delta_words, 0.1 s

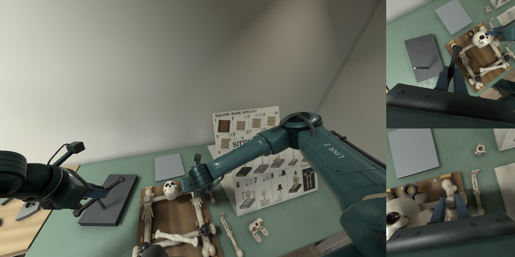R 2 508 324, -10 90 42, 97 0 23, 24. L -272 361 215, 24 89 39, 86 0 -51, 15. Base. Camera 572, 0 54 84, 100 0 0

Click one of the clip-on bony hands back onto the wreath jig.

R right 2 down 4 near 3 tipnear 1 close 24 L left 1 away 3 tipaway 0 close 15 B500500500
